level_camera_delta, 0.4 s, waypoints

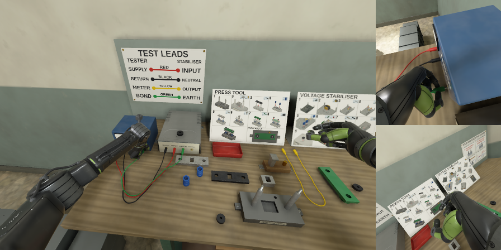R 372 287 359, -50 50 71, 82 1 58, 13, tips 17 27 106, 17 67 108, 7 43 74, -10 41 66, -22 39 60. L -229 578 551, 32 85 42, 93 -37 5, 0, tips 15 -35 106, 19 -56 108, 6 -45 63, -10 -43 56, -22 -42 51. Base. Camera 602, 0 59 81, 100 0 0

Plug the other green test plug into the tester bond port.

R500500500500500500499t500500500i500500500m500500500r500500499l500500499 L501499505500500500499t505476483i505523482m500500499r500500499l500500500
